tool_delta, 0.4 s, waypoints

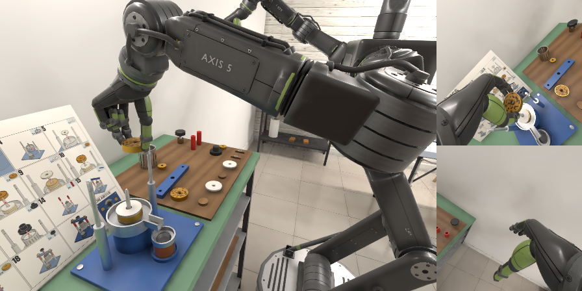R 50 1 1094, 0 100 0, -93 0 37, 96, tips 15 -12 123, 21 106 124, 4 106 125, -13 107 122, -28 104 102. L -158 181 414, 1 100 1, 83 0 -56, 43, tips 15 -16 124, 23 -74 125, 7 -74 125, -10 -42 56, -22 -42 51. Base. Camera 416, 2 41 91, 100 -4 0

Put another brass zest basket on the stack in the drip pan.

R500500500 L464507552500500485485t501486498i499508499m500507498r500500500l500500500 B500500500
